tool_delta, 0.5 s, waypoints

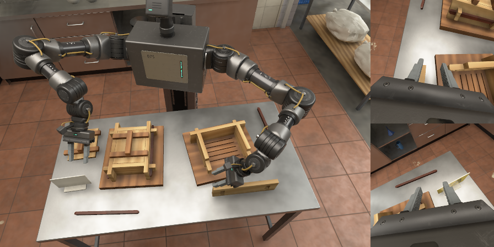R -461 847 462, -12 71 -70, -99 0 17, 53. L 95 927 404, -68 73 0, 1 0 100, 44. Base. Camera 1849, -3 80 60, 100 3 0

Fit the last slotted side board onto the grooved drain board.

R500500500 L388493412508500491503 B500500500
